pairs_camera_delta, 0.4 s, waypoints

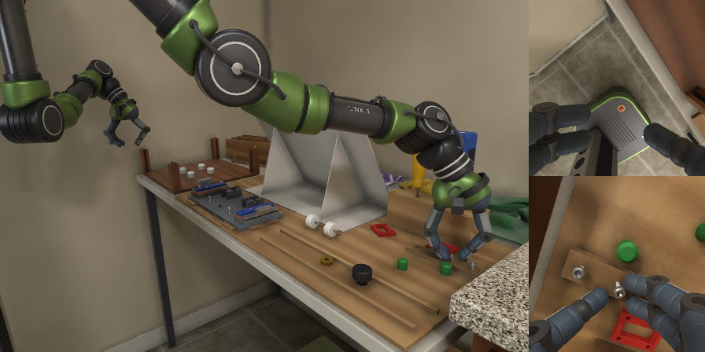R 346 137 651, 5 96 27, -90 -7 42, 14, tips 0 -16 146, 12 15 147, -12 15 146. L -440 -98 1163, 4 96 27, 99 -1 -12, 40, tips 0 29 129, 12 -28 131, -12 -28 131. Base. Camera 366, -5 -96 -28

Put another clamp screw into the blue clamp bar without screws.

R: position x=-2 y=-1 z=+2 grip=-10 thumb thumb_x=+0 thumb_y=+6 thumb_z=+0 index index_x=+0 index_y=-5 index_z=+0 middle middle_x=+0 middle_y=-4 middle_z=+0 | L: position x=+0 y=+0 z=+0 grip=-1 thumb thumb_x=+0 thumb_y=+0 thumb_z=+0 index index_x=+0 index_y=+0 index_z=+0 middle middle_x=+0 middle_y=+0 middle_z=+0 | base forward=+0 left=+0 turn_left=+0.0
